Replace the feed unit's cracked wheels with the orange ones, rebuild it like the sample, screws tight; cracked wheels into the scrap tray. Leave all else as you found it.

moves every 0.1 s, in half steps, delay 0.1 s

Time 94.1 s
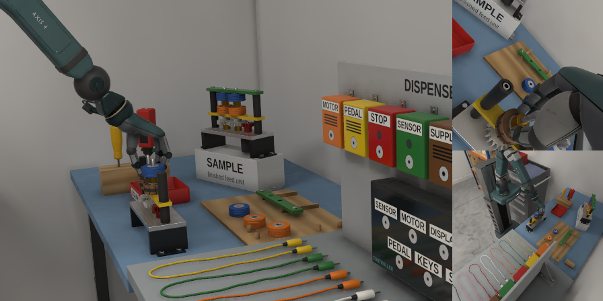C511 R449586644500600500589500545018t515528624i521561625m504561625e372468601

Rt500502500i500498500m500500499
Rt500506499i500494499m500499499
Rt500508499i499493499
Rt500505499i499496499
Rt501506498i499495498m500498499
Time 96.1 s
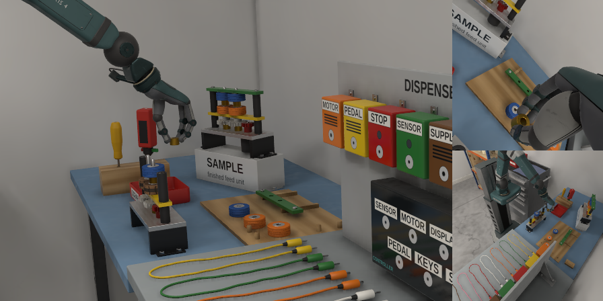C511 R467573658499600499588501548014t515530624i521560625m504560625e382472607

R563582550
R558586547501498498500
R558586547501498498500
R558588547501498498500
R557586544
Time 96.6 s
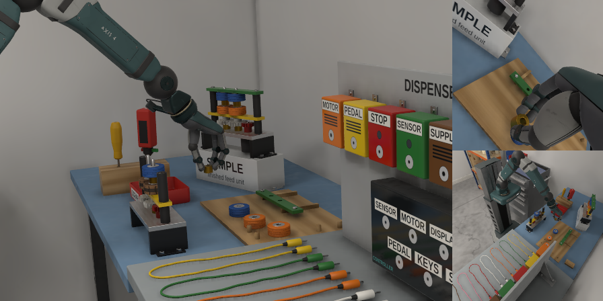C511 R484595671499600500587501549014t515530624i522560625m505560625e403489620

R542584531501498498500
R524580519
R510560507
R502538501t501509498i499494498m500497499
R500516500t500503499i500498499m500499499
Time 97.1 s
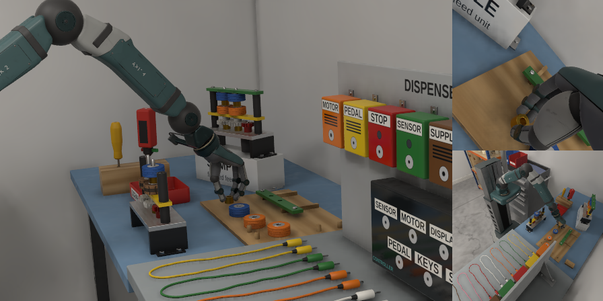C511 R492614677499600500586501550014t515530624i522560625m505560625e413503626

R498506499t500499500i500501500m500501500
Rt500497500i500503500m500503500
Rt500495500i500505500m500505500
Rt500494500i500508500m500508500
Rt500498500i500506500m500506500
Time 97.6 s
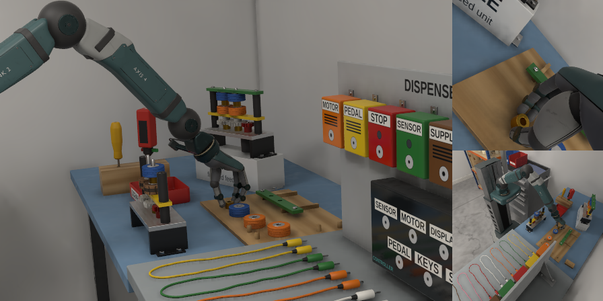C511 R492615677500600500586500550025t515525624i522565625m504565625e413503626

hold
Ri499500500
hold
hold
R500484500t500488500i500513500m500512500
R498464499t500484500i500516500m500516500
